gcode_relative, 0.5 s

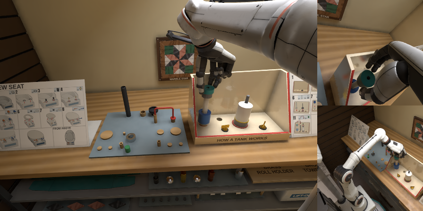R 572 19 234, 0 -1 -100, 67 -75 0, 60, tips 21 26 177, 34 107 178, 9 107 178, -14 58 89, -30 55 83. Base. Camera -14 215 531, 84 1 -54, -2 -100 -5

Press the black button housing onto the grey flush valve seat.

G91 G1 X-6.5 Y50.0 Z52.8 A0.2 B-0.2 C4.6 S61.5
M100 (thumb) 1.0 0.0 0.0
M100 (middle) 0.0 0.5 -1.0
M100 (ring) 0.0 -0.6 4.3
M100 (little) 0.2 0.5 1.3
